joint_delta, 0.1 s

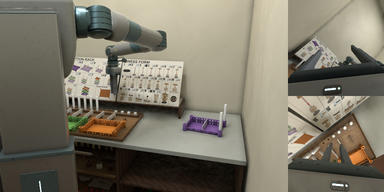R joints 69 52 -87 95 -104 78 -63, 599 -356 169, 0 0 -100, -96 -28 0, 30. L joints -9 20 -24 121 -20 9 94, 525 67 347, 75 -56 37, -57 -25 78, 128. Torso joints 832. Base. Camera -1023 -166 624, 93 -22 -28, -23 -97 0

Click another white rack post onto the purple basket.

R520412492426503507493500 L500501500500500500500500 B500500500
